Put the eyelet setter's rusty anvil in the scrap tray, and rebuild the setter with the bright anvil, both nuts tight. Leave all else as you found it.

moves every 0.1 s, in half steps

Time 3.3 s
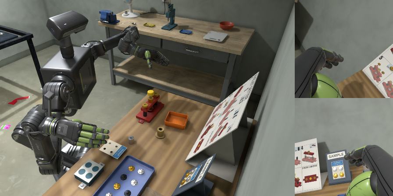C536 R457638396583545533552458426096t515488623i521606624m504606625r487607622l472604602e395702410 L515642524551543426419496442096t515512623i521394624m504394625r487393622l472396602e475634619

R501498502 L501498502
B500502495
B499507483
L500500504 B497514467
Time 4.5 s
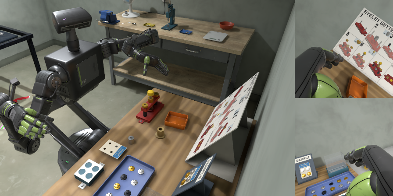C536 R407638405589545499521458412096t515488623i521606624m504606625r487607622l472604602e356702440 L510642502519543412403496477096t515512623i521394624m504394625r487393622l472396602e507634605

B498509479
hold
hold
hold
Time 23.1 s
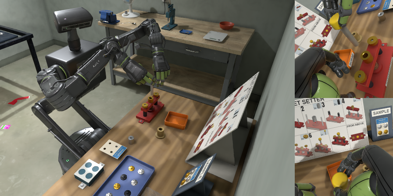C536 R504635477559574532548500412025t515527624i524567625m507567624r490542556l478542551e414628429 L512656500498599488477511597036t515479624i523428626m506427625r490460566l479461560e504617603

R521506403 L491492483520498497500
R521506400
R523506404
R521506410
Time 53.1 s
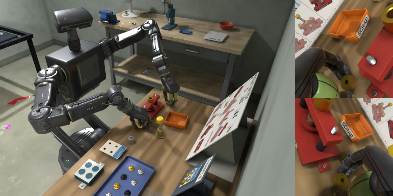C536 R491684451500600500599500515026t514527624i524567625m506567625r490543556l478542551e397646419 L527685498500600500444500583025t514473624i524433626m506434625r490457556l478458551e505615593

R499446502t501494500i499506500m500507500r500499502l500500502 L498448503t500504500i500496500m500496500
R499422502m500504500r500498506l500499503 L496424502t500510500i499490500m500490500r500500503l500502504
R499404502t500498500i500502500r500499504l501498506 L496408502t500508500i499492500m500493500r500501504l500501503
R497398498r500497504l500499504 L492406497500498503500i500496499r500502507l501502505e481466498
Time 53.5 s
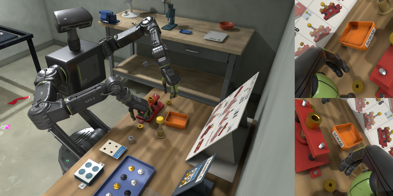C536 R491668451500600500599500515037t515521624i523573625m506573625r490541560l478540555e399640420 L527670498501600500444501583041t514481624i524424626m506425625r490458559l478460553e503611595

R488406493502500501500t500498500i500502500m500501500r500498504l500500503e502456507 L483418489500496503500t501501500r500501504l501501503e480462487
R463434476513500503500l500500502 L459444474500488500500r499499503
R439462458523500503500i500501500 L437470457500478497500r500500502l500500502
R437482454523500503500r500501502 L421488445500472497500r500500502
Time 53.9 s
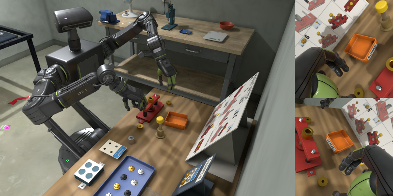C536 R486654448499600507599500515039t515520624i523574625m506574625r490539564l478540558e393636419 L521658495500600500439500579043t515482624i524424625m506425625r490458563l479461556e498602589

R450490464518500503500l501500501 L418496442500470500500l500500502e460456427
R472494484 L428508453500470500500r500501501l500500502e459464426
Rl500499501 L442522463498472499500r500501501e462476431
L467542480498472499500r500501501e481496445
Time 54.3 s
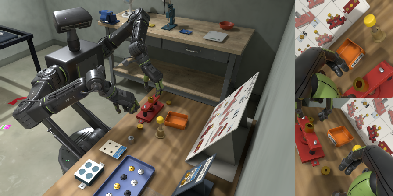C536 R477653441498598517599500515040t515519624i524574625m506574625r490540566l479540559e387638418 L505659483501600500423500564043t515482624i524424625m506425625r490459565l478461559e489594573

R502498504 L489556494499474502500e508522460
Rl501500500 L499554502499484502500e525538477
L500538503t500494500i500505500m500506500e527538488
L500520503t500488500i500511500m500512500e516524495
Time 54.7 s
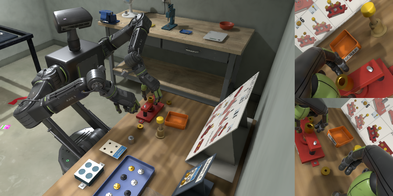C536 R477653442497599517599500516040t515519624i524574625m506574625r490540566l479539560e388638418 L502671481500600500414500551040t515481625i524425625m506426625r490460566l478461559e493600568

L500508503t500488500i499511500m500511500e505510496
L499502502t500499500i499504500m500502500e501504496
Lt501494498m500503498e501502496
Lt502481494i499507498m500509496r500500498l501500498
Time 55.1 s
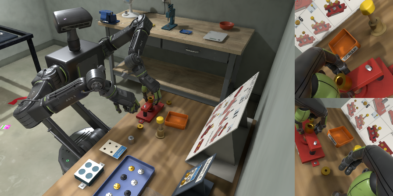C536 R477653442498599517599500516040t515519624i524574625m506574625r490540566l479539560e387638418 L502672481500600500414500552029t515476625i524432625m506432626r490460566l478461559e494602568

L498500503t503471490i499513496m500514494r500500497
Lt503469489i498514496m500516494r500500497l501500497
Li498514496r500500497
L499496502m499516494r500500497l501500498
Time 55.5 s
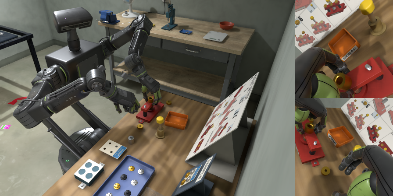C536 R477653442497599517599500516040t515519624i524574625m506574625r490540566l479539560e387638418 L502672481500600500414500552026t515474624i523433625m507433625r490460562l479461556e494601568

L499482502r500500497l500500498
L499466502r500500497l500500498
L499452502
R501496508 L499446504r500499497l500499498
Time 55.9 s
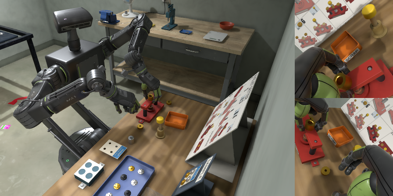C536 R477653442497599517599500515040t515519624i524574625m506574625r490540566l479539560e387638418 L502669481500600500414500552026t515474624i523433625m506433625r490460559l479461554e493600569

R513498525498502499500 L501442508
R530502550496504499500 L507442520500502500500
R547504574490504500500 L523458553500510500500r499499499l500499499e508492559
R558506589488506499500e565476520 L536476581500516500500e521504591
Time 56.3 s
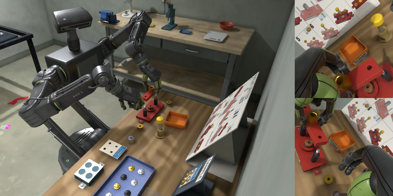C536 R483654450498599514599500513040t515519624i524574625m506574625r490540566l479539560e394636420 L504657486501600500416500555026t515474624i523433625m506433625r490459557l478459552e493597577

R560506599488506499500e572472528 L544488597500520500500e526518608
R560506596488506499500 L543490598500520500500r500498499l500499499e522526610
R559506593487506497500 L541490597502520501500e513532608
R554512587488506496500 L541490597502520501500e507538606
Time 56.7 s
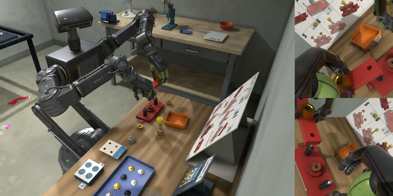C536 R495655469499600506600501509040t515519624i524574625m506574625r490540566l479539560e411630427 L513656504501600500424501565026t515474624i523433625m506433625r490457556l478458551e497603601

R541534569492504497500 L543490596502520501500e501544601
R526556545496502499500 L539490590500520500500e495544592
R510566520 L530492573500516500500e492540572
R499554504 L520490553500512500500e494528548
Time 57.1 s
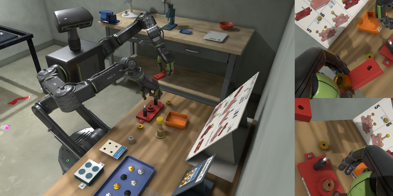C536 R504666482500600500600500507040t515519624i524574625m506574625r490540566l479539560e421632432 L523655526500600499435501576026t515474624i523433625m506433625r490457556l478458551e497612621

R494534498 L509492527
hold
hold
hold
